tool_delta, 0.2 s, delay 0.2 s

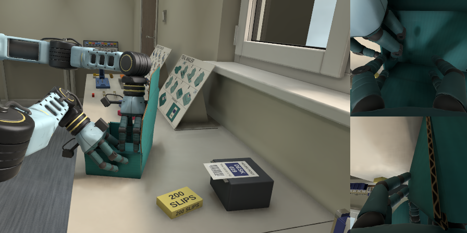R -128 353 647, 71 71 -2, -3 6 100, 8, tips 18 -1 127, 19 23 132, -19 16 131, -19 -5 128. L -104 319 711, 0 98 -20, 1 20 98, 88, tips 19 53 131, 19 -51 131, -19 -53 131, -19 53 131. Base. Camera 397, 2 31 95, 100 -6 0

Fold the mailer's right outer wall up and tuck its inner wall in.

R501506498504501505493t500498500i500502500m500502500r500498500 L500501510499500500503t500501500i500497499m500499500r500500500 B500500500
